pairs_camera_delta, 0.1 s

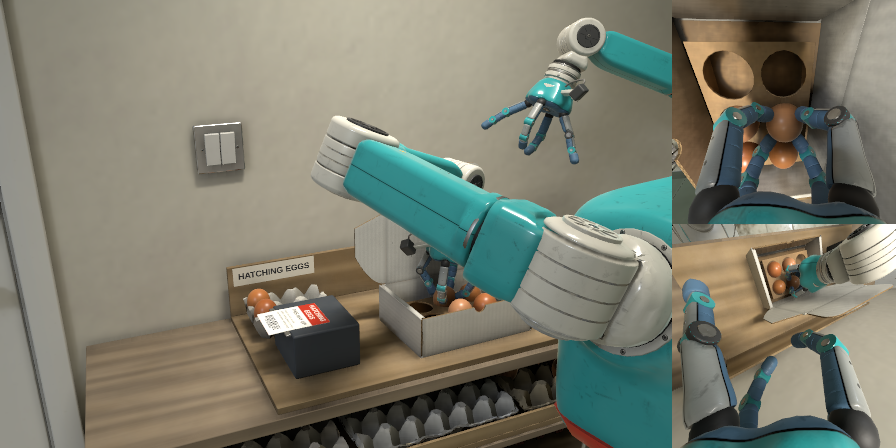R 356 -146 1120, -43 90 9, -74 -41 53, 126, tips 0 -90 114, 20 0 123, 0 92 112, -20 0 123. L 201 123 1090, -1 91 41, -92 -17 35, 33, tips 0 25 122, 24 0 122, 0 -21 121, -22 0 122. Camera 1387, -3 -95 -31

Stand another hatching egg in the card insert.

R: position x=+0 y=+0 z=+0 thumb thumb_x=+0 thumb_y=+0 thumb_z=+0 index index_x=+1 index_y=+0 index_z=+0 middle middle_x=+0 middle_y=+0 middle_z=+0 ring ring_x=+0 ring_y=+0 ring_z=+0 | L: position x=+0 y=+3 z=+1 grip=-14 thumb thumb_x=+0 thumb_y=-8 thumb_z=-3 index index_x=-13 index_y=+3 index_z=-5 middle middle_x=+1 middle_y=+11 middle_z=-4 ring ring_x=+12 ring_y=+3 ring_z=-5
